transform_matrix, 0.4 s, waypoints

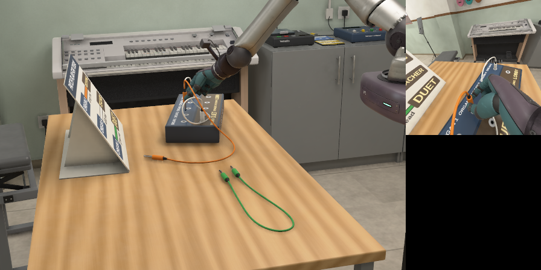R 566 -452 122, 68 1 -73, -4 -100 -5, 1, tips 15 36 124, 16 59 126, 7 45 62, -10 43 55, -22 42 50. Base. Camera 872 1288 615, -19 -92 -34, -98 21 -3
matrix: 0.732 -0.039 0.680 0.566 -0.061 -0.998 0.008 -0.452 0.679 -0.047 -0.733 0.122; gripper: 0.001; thumb: 0.015 0.036 0.124; index: 0.016 0.059 0.126; middle: 0.007 0.045 0.062; ring: -0.010 0.043 0.055; little: -0.022 0.042 0.050
base: 0.000 0.000 0.000

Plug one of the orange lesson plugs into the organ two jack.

matrix: 0.732 -0.039 0.680 0.566 -0.060 -0.998 0.007 -0.450 0.678 -0.046 -0.733 0.116; thumb: 0.017 0.052 0.119; index: 0.019 0.041 0.119; little: -0.021 0.041 0.052
